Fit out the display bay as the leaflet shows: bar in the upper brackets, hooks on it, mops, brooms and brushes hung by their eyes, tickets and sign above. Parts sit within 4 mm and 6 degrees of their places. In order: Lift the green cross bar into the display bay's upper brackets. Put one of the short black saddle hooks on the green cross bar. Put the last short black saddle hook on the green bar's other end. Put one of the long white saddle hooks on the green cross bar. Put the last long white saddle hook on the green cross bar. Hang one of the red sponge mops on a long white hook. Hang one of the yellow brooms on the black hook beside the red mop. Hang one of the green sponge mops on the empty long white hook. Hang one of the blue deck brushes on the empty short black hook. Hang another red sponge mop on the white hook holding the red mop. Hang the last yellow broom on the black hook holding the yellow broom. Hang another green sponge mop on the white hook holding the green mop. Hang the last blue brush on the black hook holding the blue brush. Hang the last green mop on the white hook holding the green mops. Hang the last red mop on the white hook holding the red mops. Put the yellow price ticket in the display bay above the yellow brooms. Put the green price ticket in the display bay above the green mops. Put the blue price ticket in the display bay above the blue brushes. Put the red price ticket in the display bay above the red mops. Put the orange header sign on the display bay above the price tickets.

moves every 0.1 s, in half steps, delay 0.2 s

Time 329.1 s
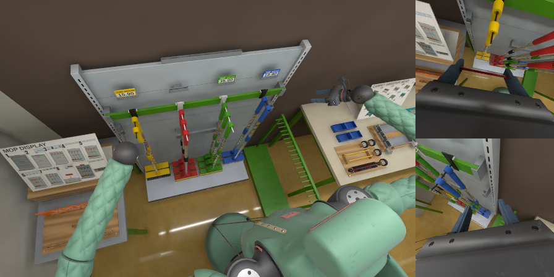C566 R670725418443570543560500580060e784682298 L440726341486588545597504522089e411698201

L573448572500500504500
L571452571
Re496504514 L572448570e512480619
L570450569499500502500e517472617
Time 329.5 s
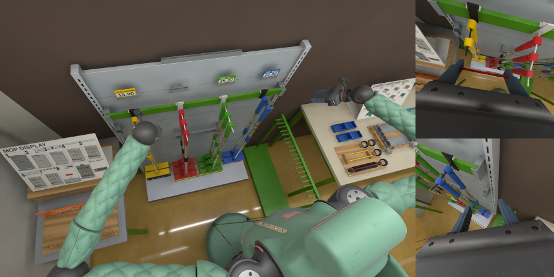C566 R670725418443570543560500580060e784681298 L456716357484588544597506522089e411695225

L570448569
L571450571501500503500
L568448574501502503500
L565454580501502503500
